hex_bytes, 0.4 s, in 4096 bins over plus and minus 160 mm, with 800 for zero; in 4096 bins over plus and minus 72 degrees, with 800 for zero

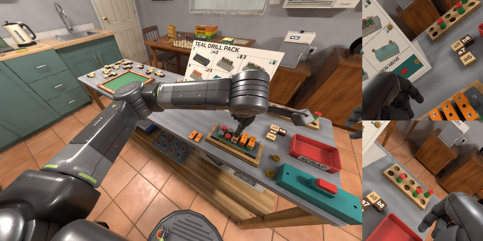R 443 264 200, 0 100 0, 47 0 88, 14, tips 15 26 124, 15 66 125, 6 44 75, -10 40 66, -21 39 60. L 198 338 276, 0 100 0, -58 0 -82, 39, tips 15 -9 124, 14 -83 125, 6 -43 74, -10 -40 66, -21 -39 60. Base. Head 18 40. Camera 416, -3 73 68, 100 4 0

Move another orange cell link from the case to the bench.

800800800800800800DAB8008008008008008008008008008008008008008008007FF802960800800800987800800800800800800800800800800800800800800800800800800800800
